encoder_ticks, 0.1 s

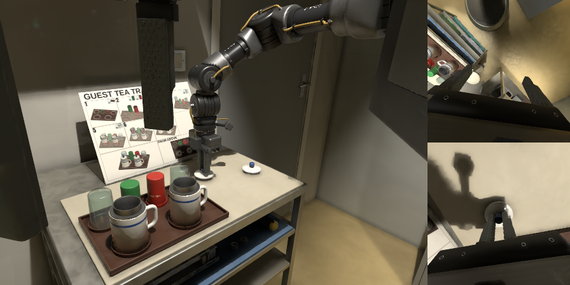R joints 85 47 -122 88 -55 -2 77, 502 -413 43, 0 0 -100, -80 59 0, 16. L joints 138 37 -115 138 -66 29 -171, 372 240 388, 0 0 -100, 0 100 0, 110. Torso joints 870. Base. Camera 286 361 442, 22 -91 -36, -97 -24 2
3014,2584,663,3048,1428,2022,2929,16,3617,2470,736,3617,1301,2378,99,110,870,0,0,2048

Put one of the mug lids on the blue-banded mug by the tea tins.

3056,2604,675,3090,1384,2027,2946,0,3618,2470,736,3618,1302,2377,99,110,870,0,0,2048
